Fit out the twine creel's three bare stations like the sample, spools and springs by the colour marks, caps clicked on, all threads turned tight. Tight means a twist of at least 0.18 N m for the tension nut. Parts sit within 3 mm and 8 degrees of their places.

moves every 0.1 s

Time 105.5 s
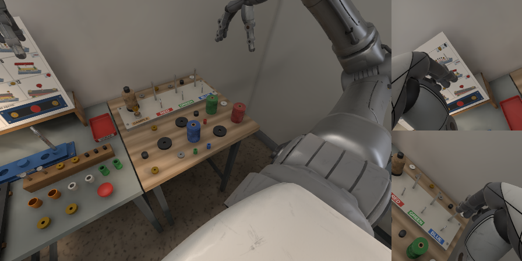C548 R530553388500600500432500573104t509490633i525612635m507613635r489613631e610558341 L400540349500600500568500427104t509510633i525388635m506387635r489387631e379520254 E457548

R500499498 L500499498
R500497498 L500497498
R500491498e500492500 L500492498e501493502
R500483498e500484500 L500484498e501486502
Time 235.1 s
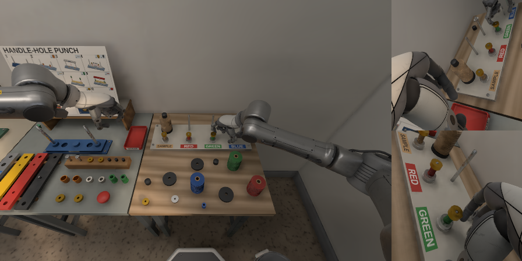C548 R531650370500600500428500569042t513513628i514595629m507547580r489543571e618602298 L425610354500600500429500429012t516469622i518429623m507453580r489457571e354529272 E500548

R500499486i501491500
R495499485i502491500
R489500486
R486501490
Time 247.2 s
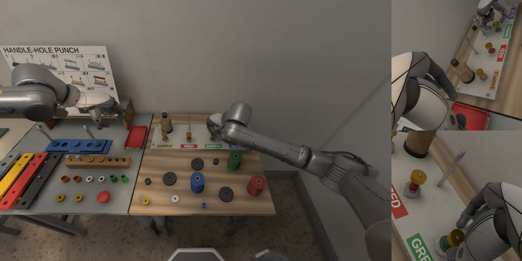C548 R521651375501600499450501587019t516526622i517575623m507547580r489544571e606609303 L425610354500600500429500429012t516469622i518429623m507453580r489457571e355529272 E500548

R501499499500480501500
R501498500500480501500
R501498500500479500500
R501498500500479500500
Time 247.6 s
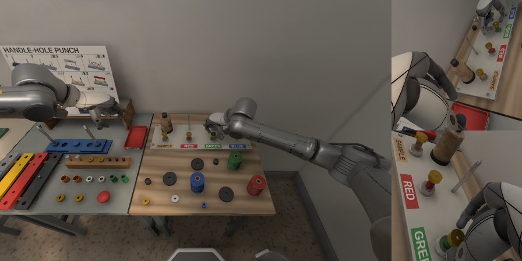C548 R521651375501600500428501569019t516526622i517575623m507547580r489544571e610602306 L425610354500600500429500429012t516469622i518429623m507453580r489457571e355529272 E500548

R501498499500479501500
R501498499500480501500
R501499499500484501500
hold
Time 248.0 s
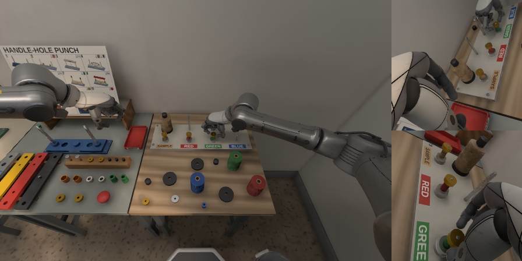C548 R521651375501600500410500543019t516526622i517575623m507547580r489544571e611595309 L425610354500600500429500429012t516469622i518429623m507453580r489457571e354529272 E500548

hold
hold
R501499500500499500500t500503500i500497500
R501499500500498500500t501505500i501495500
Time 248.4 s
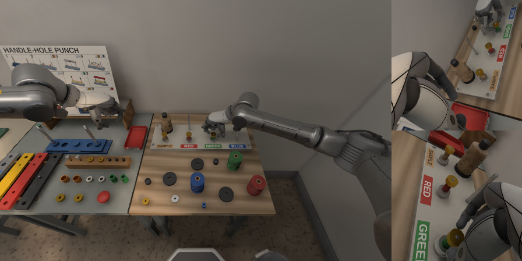C548 R521651376500600500409500542018t516527622i517574623m507547580r489544571e611594310 L425610354500600500429500429012t516469622i518429623m507453580r489457571e354529272 E500548

R501499500500498500500
Rt501505500i501495500
Rt500499500i500495500
Rt500499500
Rt500505499i500496498
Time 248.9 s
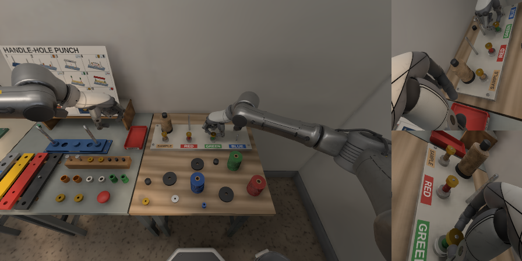C548 R521651376500600500408500540012t516530622i518568624m507547580r489544571e611594310 L425610354500600500429500429012t516469622i518429623m507453580r489457571e354529272 E500548

Rt501516495i502487493m500500497r500500498
Rt502525491i504479488r500500497
R501499499500501500500t503526490i505477487m500500496r500500497
R500498498500508500500t502525490m500500497r500500497
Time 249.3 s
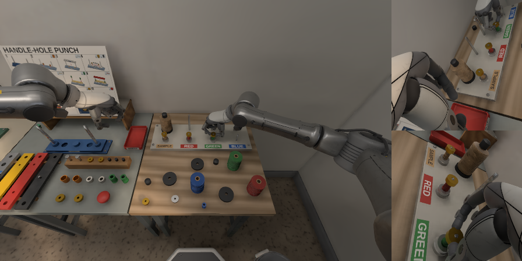C548 R521651376500600500409500541008t517534621i524567623m507547577r489544568e611594310 L425610354500600500429500429012t516469622i518429623m507453580r489457571e354529272 E500548

R499498497500515500500t502524491i499476487m500500497r500500497
R500498498500519500500t503524491i504477488m500500497r500500497
R501498499500520500500t502525490m500500497r500500497
R501499499501521500500t503525490m500500497r500501497
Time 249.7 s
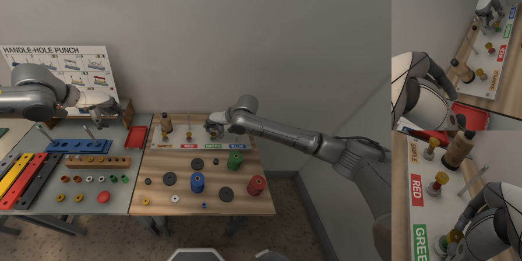C548 R521651376500600499421501561008t517533622i518566623m507547573r489544564e611599307 L425610354500600500429500429012t516469622i518429623m507453580r489457571e355529272 E500548

R501499499501520500500t503525490m500500497r500501497
R501499499501513500500t503525490m500500497
Rt503525490m500501497r500501498
R501499499500502500500t503525490
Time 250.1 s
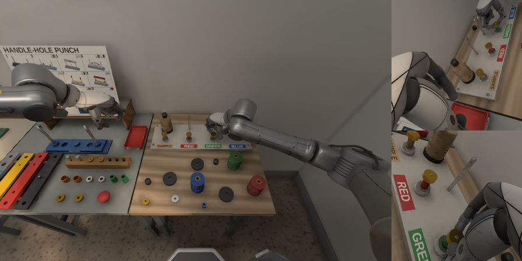C548 R521651376500600500433500574008t517533622i518566623m507548569r489545561e609604305 L425610354500600500429500429012t516469622i518429623m507453580r489457571e355529272 E500548

Rt503526490r499501499
Rt503525489r499501499
Rt502520493i503483492r500501500
Rt501507498i501494498r501500500
Rt500499500i500500501
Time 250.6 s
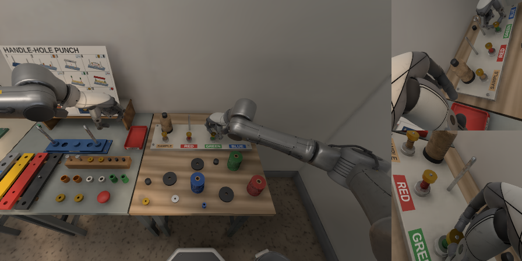C548 R521651376500600500433500575010t517532622i518567623m507548568r489546560e609604305 L425610354500600500429500429012t516469622i518429623m507453580r489457571e355529272 E500548

Ri500501500
R501499499
Rt500499500i500500499
Rt500498500i500502499
Rt499494500i499507500m500499504r500498503
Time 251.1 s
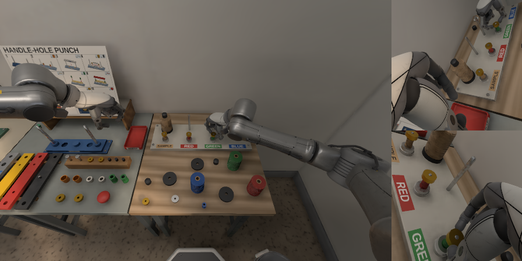C548 R521651376500600500434500575014t516529622i518570623m507548568r490546560e609604305 L425610354500600500429500429012t516469622i518429623m507453580r489457571e355529272 E500548

Ri499508500m500499507r500498506
Rt500497500i499505500m500498508r500498508
Ri500501500m500500507
Rt500501500m500500505r500500505
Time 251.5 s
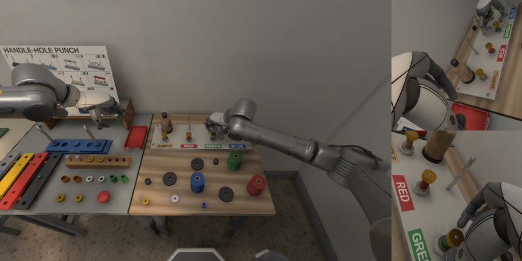C548 R521651376500600500434500575020t516525622i517576623m507547578r490543569e609604305 L425610354500600500429500429012t516469622i518429623m507453580r489457571e355529272 E500548

R500496499
R500488499
R501477499t500498500i500502500
R502467500500501500500t499497500i499503500
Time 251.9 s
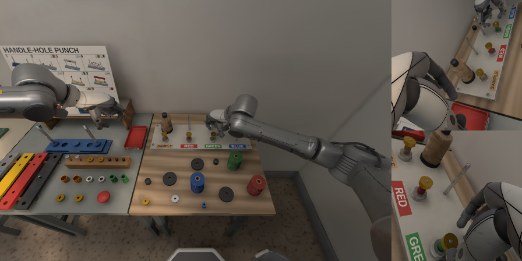C548 R521645376500600500434500575021t515525622i517577623m507547580r490544571e610602306 L425610354500600500429500429012t516469622i518429623m507453580r489457571e355529272 E500548

R504462502500503500500e504480510
R508465506500509501500e503483508
R512472511500515501500m500500501
R514479514500519501500
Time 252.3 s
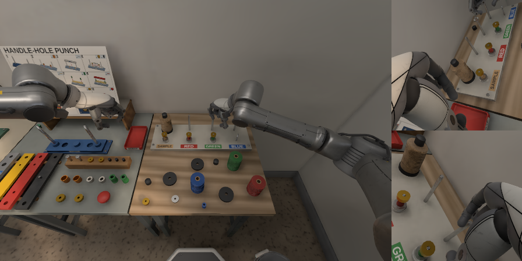C548 R524632379499600500446499584024t515523622i517579623m507547580r490544571e611597308 L425611354500600500429500429012t516469622i518429623m507453580r489457571e355529272 E500548

R515485515500520501500
R515490515501520501500
R515492514501519501500
R515494514501519501500
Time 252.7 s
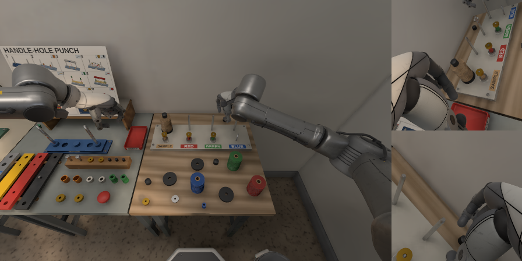C548 R530628386497600501472498596024t515523622i517579623m507547580r490544571e610597309 L425611354500600500429500429012t516469622i518429623m507453580r489457571e355529272 E500548

R515495514501520501500
R515497514501520501500
R514498514501520501500
R515499514501520501500
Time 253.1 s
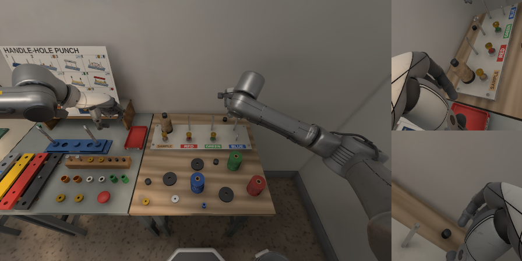C548 R535628391495600502497498600024t515523622i517579623m507547580r490544571e606599310 L425611354500600500429500429012t516469622i518429623m507453580r489457571e355529272 E500548

R515500514501520501500
R514501514501519501500e488501507
R514502515500519501500
R515504514500520501500
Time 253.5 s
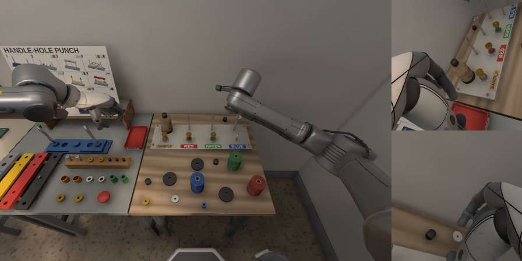C548 R541628398494600504524498597024t515523622i517579623m507547580r490544571e602600312 L425611354500600500429500429012t516469622i518429623m507453580r489457571e355529272 E500548

R515505514501520501500
R515505514501520501500
R514506514501520501500
R515508514501520500500
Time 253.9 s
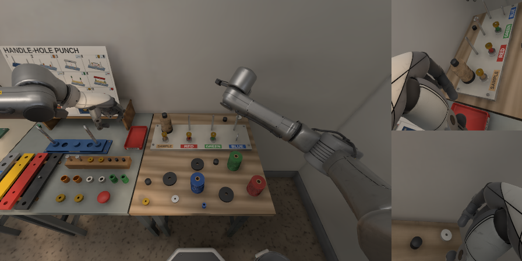C548 R547631405493600506554498584024t515523622i517579623m507547580r490544571e596602314 L425611354500600500429500429012t516469622i518429623m507453580r489457571e355529272 E500548

R515510514501520500500
R514512514501519501500e482499509
R515514514501519501500
R515517514501520501500
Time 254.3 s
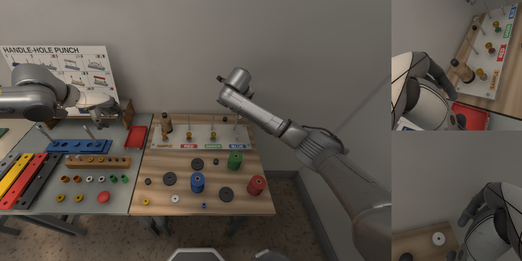C548 R553636411494599509575499566024t515523622i517579623m507547580r490544571e589602317 L425610354500600500429500429012t516469622i518429623m507453580r489457571e355529272 E500548

R515520514501520501500
R514527514501520501500
R514533514501519501500
R512538511501516501500
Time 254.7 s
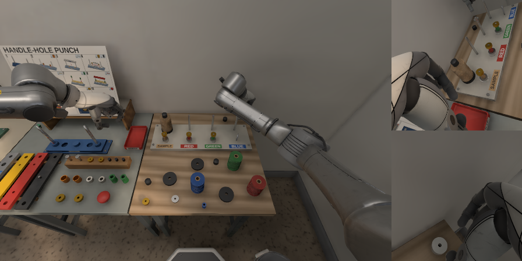C548 R559648418495599510590500543024t515523622i517579623m507547580r490544571e578602320 L425610354500600500429500429012t516469622i518429623m507453580r489457571e355529272 E500548

R509541507501512500500
R505535503501507500500
R503525501
R502512499
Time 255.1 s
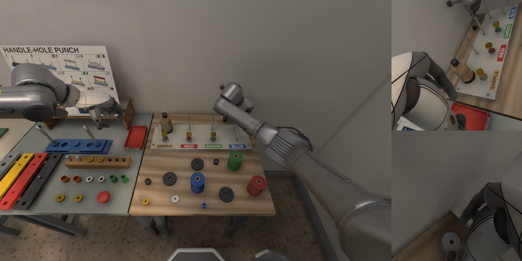C548 R561661420495599511594501534024t515523622i517579623m507547580r490544571e570604320 L425610353500600500429500429012t516469622i518429623m507453580r489457571e355529272 E500548

R501504498
hold
hold
R501503499500500499500
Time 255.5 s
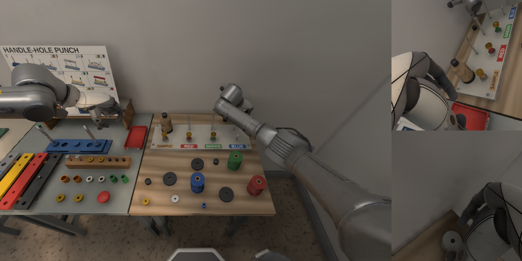C548 R561662420496599512594500535024t515523622i517579623m507547580r490544571e569605320 L425610354500600500429500429012t516469622i518429623m507453580r489457571e355529272 E500548

R501507499501501498500
R501509499501501498500
R501508498
R500506498
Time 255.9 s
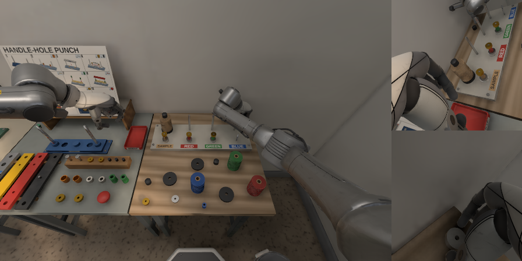C548 R561665420498599512594498534024t515523622i517579623m507547580r490544571e567605320 L425610354500600500429500429012t516469622i518429623m507453580r489457571e355529272 E500548

R501505498
hold
hold
Rt500503501i500497501
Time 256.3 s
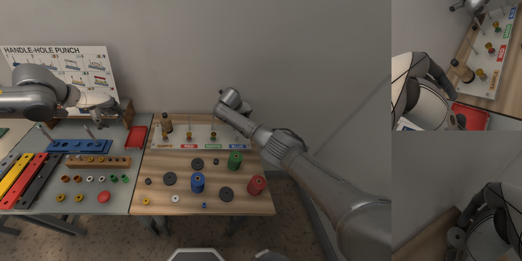C548 R561666420498599512594498534024t515523621i517579623m507547580r490544571e566605321 L426611354500600500429500429012t516469622i518429623m507453580r489457571e355529273 E500548

R501504498t501506501i501494501
Rt501510501i501490501
Rt502511501i502488501
Rt500504500i500495500
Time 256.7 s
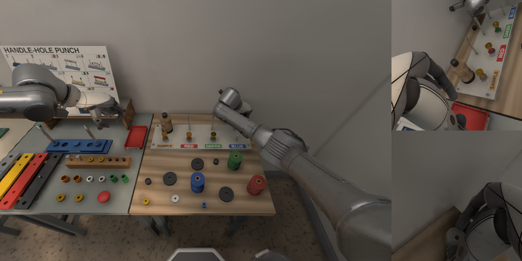C548 R561665420498599513594497534013t516530622i518572624m507547580r490544571e566605321 L426610354500600500429500429012t516469622i518429623m507453580r489457571e355529273 E500548

Rt500501500i500498499m500500499r500500499
Rt500503498i501496497m500500496r500500497
Rt500504499
Rt500505500i501494499m500500496r500500497
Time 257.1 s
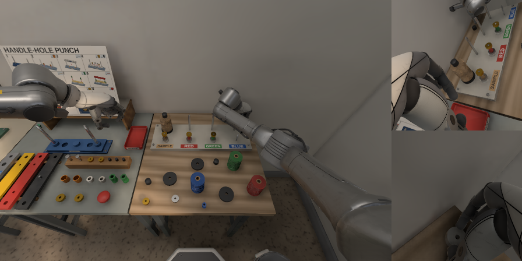C548 R561666420498599513594498534013t516530621i518572622m507547577r490544569e566605321 L426611354500600500429500429012t516469622i518429623m507453580r489457571e355529273 E500548

Rt500505500m500500497r500500497
hold
Rt500505500m500500497r499500497
hold
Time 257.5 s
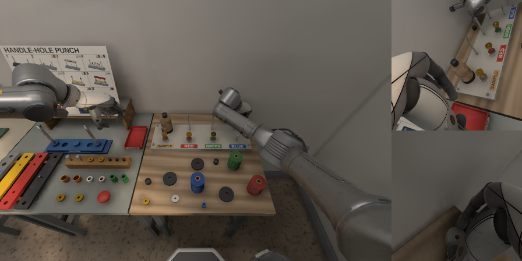C548 R561666420498599513594498534013t516530621i518572623m507547573r489544565e566605321 L426610354500600500429500429012t516469622i518429623m507453580r489457571e355529273 E500548

Rt500505500m500500497r500501497
Rm500500497r500501497
R501501499
R501495499m500501497r500501498e502495503
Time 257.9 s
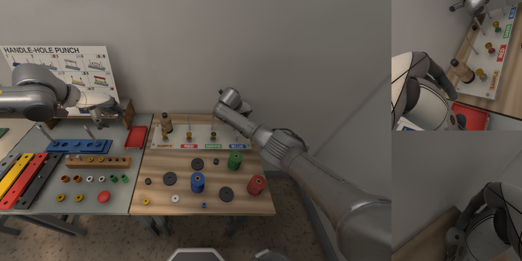C548 R561666420498599512594498534013t516530622i518572623m507547570r489545562e566605321 L426610354500600500429500429012t516469622i518429623m507453580r489457571e355529272 E500548

R501484498
R501471497500499500500
R500460493500497500500
R498453489499495500500
